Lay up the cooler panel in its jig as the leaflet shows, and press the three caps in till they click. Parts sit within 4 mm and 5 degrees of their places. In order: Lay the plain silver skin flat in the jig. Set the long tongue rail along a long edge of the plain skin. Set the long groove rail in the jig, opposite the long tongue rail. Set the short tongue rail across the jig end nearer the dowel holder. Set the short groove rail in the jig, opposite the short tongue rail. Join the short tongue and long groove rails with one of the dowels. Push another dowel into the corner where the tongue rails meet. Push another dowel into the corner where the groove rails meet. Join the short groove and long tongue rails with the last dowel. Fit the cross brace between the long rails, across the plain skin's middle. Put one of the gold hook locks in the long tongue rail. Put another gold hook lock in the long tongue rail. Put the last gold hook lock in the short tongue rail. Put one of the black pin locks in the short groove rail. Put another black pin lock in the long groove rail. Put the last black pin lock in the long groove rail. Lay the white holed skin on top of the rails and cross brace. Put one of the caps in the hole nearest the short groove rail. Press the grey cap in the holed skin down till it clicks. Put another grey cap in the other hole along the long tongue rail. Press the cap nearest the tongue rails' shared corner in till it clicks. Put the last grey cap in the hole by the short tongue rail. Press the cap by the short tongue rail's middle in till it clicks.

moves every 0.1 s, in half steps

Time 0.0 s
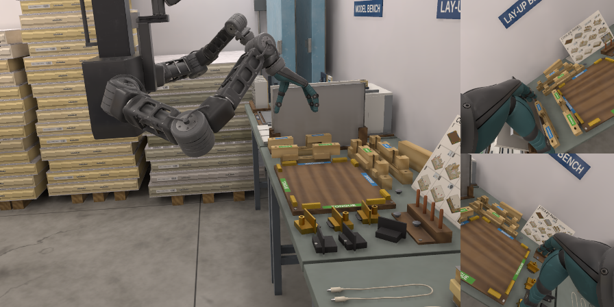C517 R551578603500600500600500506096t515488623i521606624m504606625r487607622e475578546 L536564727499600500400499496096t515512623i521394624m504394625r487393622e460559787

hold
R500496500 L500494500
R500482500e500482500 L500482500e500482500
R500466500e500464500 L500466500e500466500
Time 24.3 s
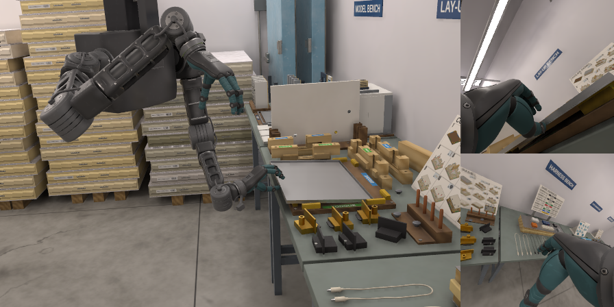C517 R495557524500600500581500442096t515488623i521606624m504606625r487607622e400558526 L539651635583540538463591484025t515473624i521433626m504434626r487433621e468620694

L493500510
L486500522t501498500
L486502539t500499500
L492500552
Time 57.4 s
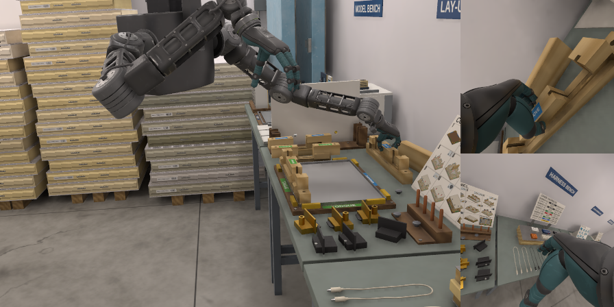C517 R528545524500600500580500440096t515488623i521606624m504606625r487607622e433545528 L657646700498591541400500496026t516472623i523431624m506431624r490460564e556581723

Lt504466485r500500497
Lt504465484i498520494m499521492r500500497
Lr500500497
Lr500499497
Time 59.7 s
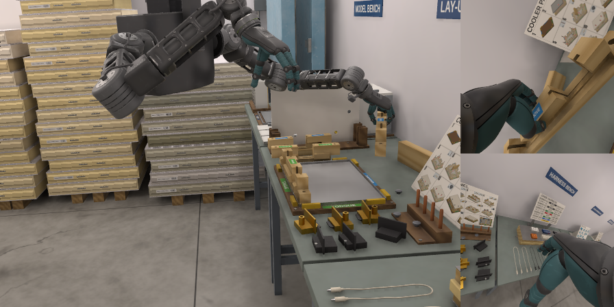C517 R528545524500600500580500440096t515488623i521606624m504606625r487607622e433545528 L647616693514591539406500534023t517471623i523432625m507433625r489457556e552572747

L458486470500548500500
L458492470500550500500
L458494470498550501500e491456543
L461498471498548501500e495454537
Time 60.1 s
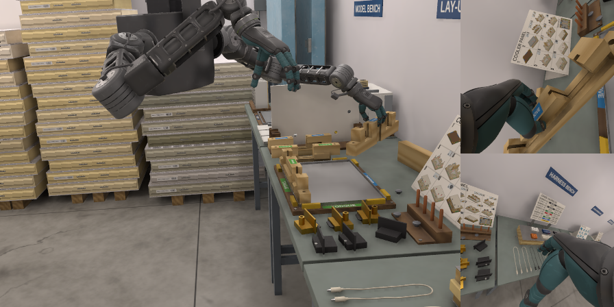C517 R528545524500600500580500440096t515488623i521606624m504606625r487607622e433545528 L637614685528591530427499569023t517471623i523432625m507433625r489457556e549564757

L464498472498548501500
L464498472500548500500
L466496473500548500500
L469496474498548501500
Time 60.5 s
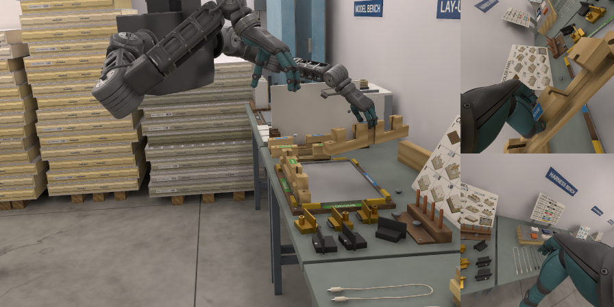C517 R528545524500600500580500440096t515488623i521606624m504606625r487607622e433545528 L629614679537591518457499590023t517471623i523432625m507433625r489457556e549555763

L472498477498548501500
L475498478500548500500
L480498478500548500500
L482498479499548503500
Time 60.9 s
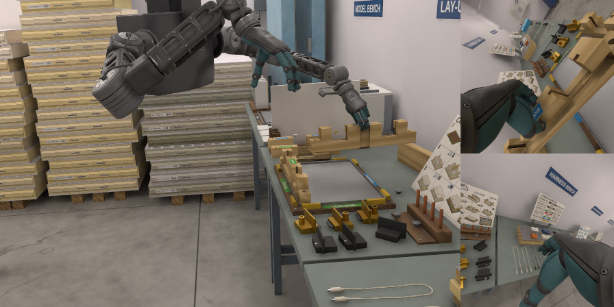C517 R528545524500600500580500440096t515488623i521606624m504606625r487607622e433545528 L623614673541591504492499600023t517471623i523432625m507433625r489457556e550548764

L485498480499548503500
L485498480500550500500
L487498481500550500500
L490498483500548500500
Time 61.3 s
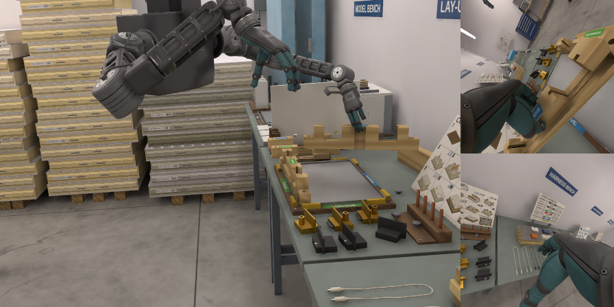C517 R528545524500600500580500440096t515488623i521606624m504606625r487607622e433545528 L620614668539592489528500596023t517471623i523432625m507433625r489457556e551554761

L493498484500548500500
L495498483500548500500
L497498484500550500500
L500496485500550500500
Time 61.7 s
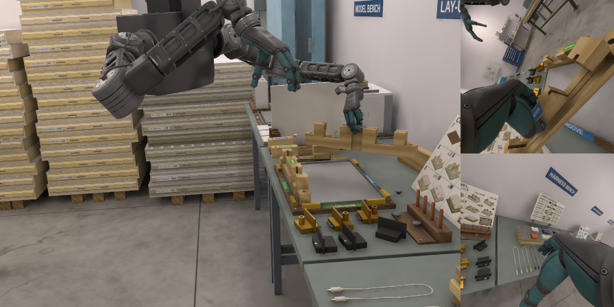C517 R528545524500600500580500440096t515488623i521606624m504606625r487607622e433545528 L618614664532591475561500579023t517471623i523432625m507433625r489457556e554562752

L502496484500548500500
L502498486500548500500
L502500486500548500500t502464483i498519494m498521490r500499500
L502502486500548500500
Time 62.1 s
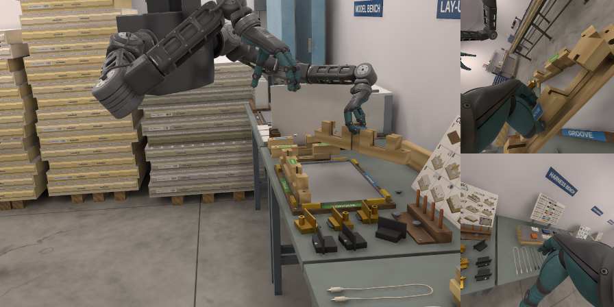C517 R528545524500600500580500440096t515488623i521606624m504606625r487607622e433545528 L618614661522591466583500555023t517471623i523432625m507433625r489457556e560566740

L504506483502548499500
L504516483502546499500
L502526486502546499500
L501538488500538500500
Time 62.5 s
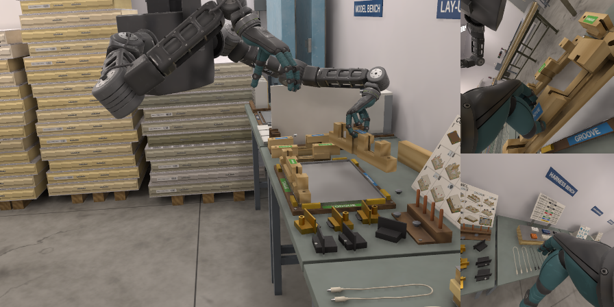C517 R528545524500600500580500440096t515488623i521606624m504606625r487607622e433545528 L618618657507591460598500518023t516471623i523432625m506433625r489457556e566566725

L502548490500528500500
L502554495502516499500
L501552497502508499500
L500544500
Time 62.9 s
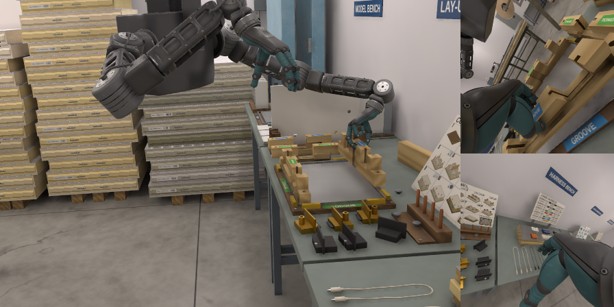C517 R528545524500600500580500440096t515488623i521606624m504606625r487607622e433545528 L618629656501591459600500503023t516471623i523432625m505433625r489457556e567568715

L502532499
L503518501
L501508502
L501504502
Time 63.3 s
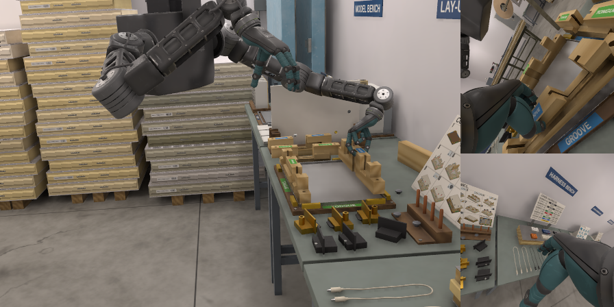C517 R528545524500600500580500440096t515488623i521606624m504606625r487607622e433545528 L618634656501591459600500503023t516471623i523432625m505433625r489456556e567569712

hold
L502498499
hold
hold
hold
